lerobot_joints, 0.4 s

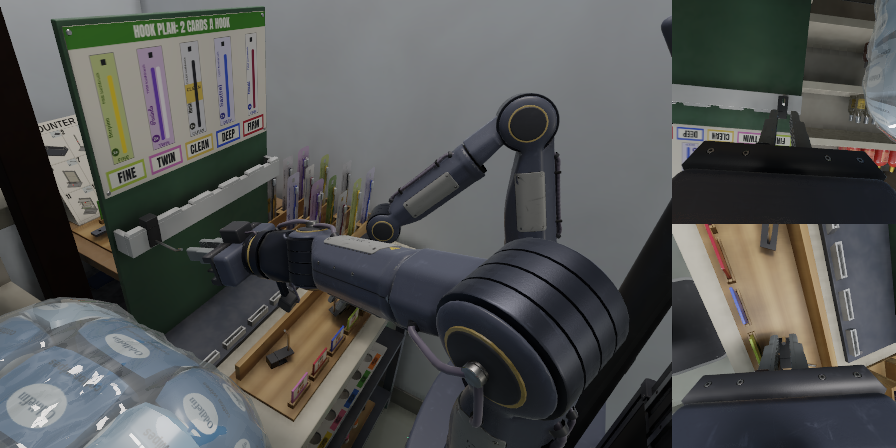R joints -28 23 -18 122 -8 21 116, 431 -112 71, 29 22 -93, 95 -20 25, 14. L joints -47 10 -27 115 -112 27 109, 557 145 311, 94 1 -34, -1 100 -1, 17. Torso joints 388. Base. Camera 124 518 721, 39 -75 -54, -86 -50 8
{"right_j1.pos": -27.9, "right_j2.pos": 23.1, "right_j3.pos": -18.4, "right_j4.pos": 121.6, "right_j5.pos": -8.0, "right_j6.pos": 21.3, "right_j7.pos": 116.0, "right_grip.pos": 13, "left_j1.pos": -46.9, "left_j2.pos": 9.8, "left_j3.pos": -26.6, "left_j4.pos": 115.3, "left_j5.pos": -112.5, "left_j6.pos": 27.4, "left_j7.pos": 108.7, "left_grip.pos": 15, "t1.pos": 387.5, "forward.pos": 0.0, "left.pos": 0.0, "turn_left.pos": 0.0}

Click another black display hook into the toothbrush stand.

{"right_j1.pos": -26.3, "right_j2.pos": 26.0, "right_j3.pos": -17.5, "right_j4.pos": 121.4, "right_j5.pos": -7.0, "right_j6.pos": 17.9, "right_j7.pos": 115.0, "right_grip.pos": 0, "left_j1.pos": -47.0, "left_j2.pos": 9.8, "left_j3.pos": -26.6, "left_j4.pos": 115.4, "left_j5.pos": -112.6, "left_j6.pos": 27.4, "left_j7.pos": 108.7, "left_grip.pos": 15, "t1.pos": 387.6, "forward.pos": 0.0, "left.pos": 0.0, "turn_left.pos": 0.0}
